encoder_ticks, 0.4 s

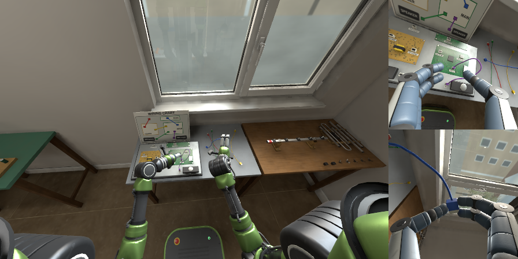R joints -18 -11 128 -38 -81 25, 557 -226 1082, 94 -34 0, 9 24 97, 13, tips 0 -16 129, 12 15 130, -12 14 130. L joints -6 -12 124 45 -64 91, 525 95 979, 66 -11 -75, 11 -97 24, 36, tips 0 27 145, 12 -26 147, -12 -26 147. Torso joints 664. Base. Camera 110 -6 1668, 67 -5 -74, -7 -100 0
1843,1921,3505,1621,1132,2330,13,0,-16,129,12,15,130,-12,14,130,1974,1917,3464,2557,1317,3084,36,0,27,145,12,-26,147,-12,-26,147,664,0,0,2048

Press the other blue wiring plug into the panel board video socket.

1869,2026,3457,1642,1099,2278,0,0,-10,126,12,9,128,-12,10,128,1791,1985,3383,2508,1426,3099,36,0,27,145,12,-26,147,-12,-25,147,664,0,0,2048
